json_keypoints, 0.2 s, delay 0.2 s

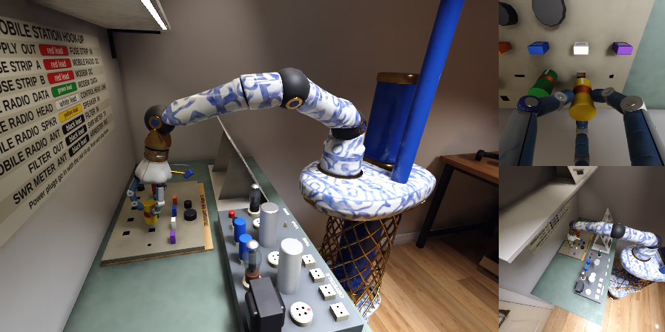R 707 -88 104, 21 -6 -98, 69 71 11, 29, tips 0 -21 146, 20 11 146, -20 12 146. Base. Camera 756 566 497, -45 -80 -40, -88 48 3
{"arm": {"points": [681.8, -80.4, 221.2, 690.5, -105.2, 101.6, 724.2, -70.5, 106.8], "thumb": [0.0, -21.3, 146.0], "index": [19.5, 11.5, 146.1], "middle": [-19.8, 11.7, 145.5]}, "base": [0.0, 0.0, 0.000]}

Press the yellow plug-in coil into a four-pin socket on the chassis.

{"arm": {"points": [641.6, -29.2, 283.9, 654.8, -48.2, 164.9, 678.1, -24.2, 168.4], "thumb": [0.0, -1.9, 136.6], "index": [-6.1, -4.0, 130.6], "middle": [3.5, -2.0, 132.1]}, "base": [0.1, -0.1, 0.000]}
